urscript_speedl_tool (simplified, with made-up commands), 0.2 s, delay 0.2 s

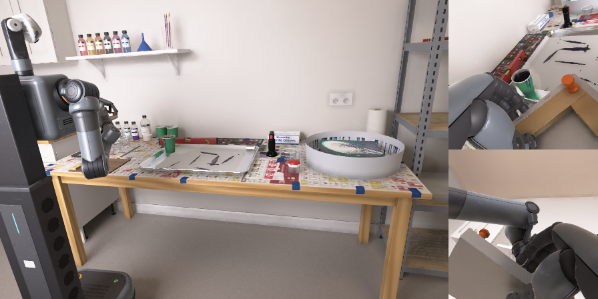R -729 289 1540, -55 26 79, -15 -97 21, 39, tips 17 19 123, 26 74 124, 6 75 124, -15 75 121. L -711 305 1660, 15 96 -22, -82 0 -57, 26, tips 17 -31 123, 26 -74 124, 6 -74 124, -14 -43 56. Base. Camera 603, -2 31 95, 100 6 0

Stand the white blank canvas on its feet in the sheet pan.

right: speedl(in_tool([0.000, 0.000, 0.000, 0.00, 0.00, 0.00]), a=5)
right: rq_move(150)
right: set_thumb([0.000, 0.000, 0.000])
right: set_index([0.000, 0.000, 0.000])
right: set_middle([0.000, 0.000, 0.000])
right: set_ring([0.000, 0.000, 0.000])
left: speedl(in_tool([0.000, 0.000, 0.000, 0.00, 0.00, 0.00]), a=5)
left: rq_move(223)
left: set_thumb([0.000, 0.000, 0.000])
left: set_index([0.000, 0.000, 0.000])
left: set_middle([0.000, 0.000, 0.000])
left: set_ring([0.000, 0.000, 0.000])
set_base([0.000, 0.000, 0.00])
